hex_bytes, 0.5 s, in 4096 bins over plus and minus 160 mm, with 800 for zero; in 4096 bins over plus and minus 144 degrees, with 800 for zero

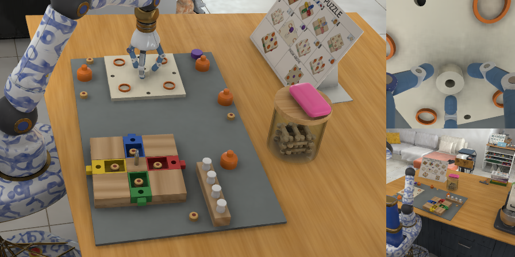R -57 1108 1603, 0 100 0, 80 0 -60, 50, tips 0 -33 146, 29 16 147, -29 17 146. Base. Camera 1152, 6 64 77, 100 -9 0

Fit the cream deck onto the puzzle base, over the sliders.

805800842800800800C208008447FF7B67D780084B7D2800800800800
